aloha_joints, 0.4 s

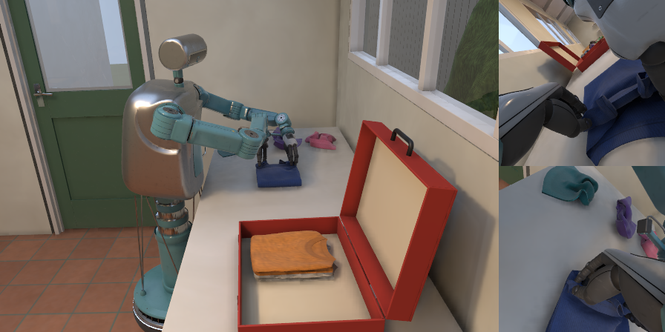R joints 78 -8 -84 79 63 -78 10, 402 143 38, -8 -33 -94, 23 91 -34, 2, tips 16 39 123, 21 56 125, 4 55 124. L joints 61 45 -61 84 111 -49 -62, 548 145 39, 9 -32 -94, -25 91 -34, 1, tips 17 -41 123, 23 -57 126, 5 -57 125. Torso joints 239. Base. Camera 419 -1607 749, -4 92 -38, 100 2 -5
[1.060, 0.786, -1.058, 1.471, 1.932, -0.852, -1.076, 0.01, 0.017, -0.041, 0.123, 0.023, -0.057, 0.126, 0.005, -0.057, 0.125, 1.366, -0.147, -1.465, 1.386, 1.099, -1.353, 0.177, 0.02, 0.016, 0.039, 0.123, 0.021, 0.056, 0.125, 0.004, 0.055, 0.124, 0.239, 0.000, 0.000, 0.000]

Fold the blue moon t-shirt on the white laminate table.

[1.049, 0.785, -1.053, 1.464, 1.940, -0.848, -1.092, 0.00, 0.017, -0.057, 0.116, 0.021, -0.042, 0.120, 0.005, -0.051, 0.122, 1.373, -0.157, -1.483, 1.363, 1.114, -1.338, 0.174, 0.00, 0.017, 0.055, 0.116, 0.020, 0.044, 0.120, 0.004, 0.051, 0.122, 0.238, 0.000, 0.000, 0.000]
